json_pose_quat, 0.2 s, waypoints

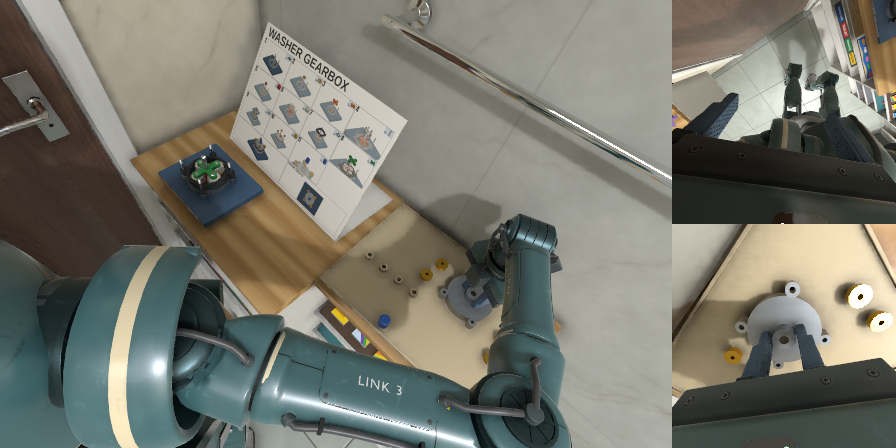R 231 -674 38, 1 0 -100, -98 -22 -1, 31. L 240 243 453, 0 0 -100, 0 -100 0, 110. Base. Camera -56 -344 679, 57 -7 -82, -2 -100 8
{"right": {"position": [0.231, -0.674, 0.038], "rotation": [0.002, -0.782, 0.624, -0.006], "gripper": 0.031}, "left": {"position": [0.240, 0.243, 0.453], "rotation": [0.000, 1.000, 0.000, 0.000], "gripper": 0.110}, "base": [0.000, 0.000, 0.000]}

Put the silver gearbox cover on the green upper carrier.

{"right": {"position": [0.231, -0.674, 0.039], "gripper": 0.016}}
